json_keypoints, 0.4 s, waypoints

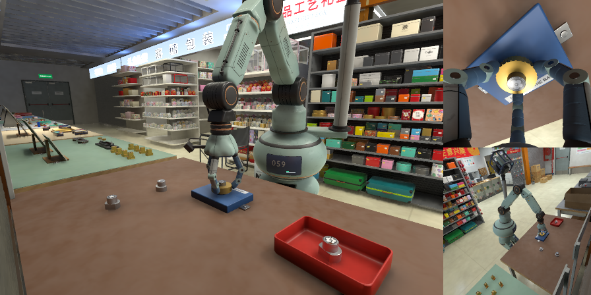R 442 -117 44, 0 0 -100, -100 0 0, 52, tips 0 -35 146, 30 16 146, -28 18 146. Base. Camera 1007 132 280, -90 -39 -20, -40 92 -1
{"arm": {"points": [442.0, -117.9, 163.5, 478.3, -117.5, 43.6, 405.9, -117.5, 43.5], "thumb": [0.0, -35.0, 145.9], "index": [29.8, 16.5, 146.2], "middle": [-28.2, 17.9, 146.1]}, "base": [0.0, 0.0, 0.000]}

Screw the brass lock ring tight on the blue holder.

{"arm": {"points": [442.0, -117.9, 164.2, 483.3, -121.7, 44.2, 401.0, -113.4, 44.2], "thumb": [0.0, -39.1, 145.9], "index": [34.8, 19.3, 146.4], "middle": [-33.9, 20.7, 146.2]}, "base": [-0.1, -0.1, 0.000]}
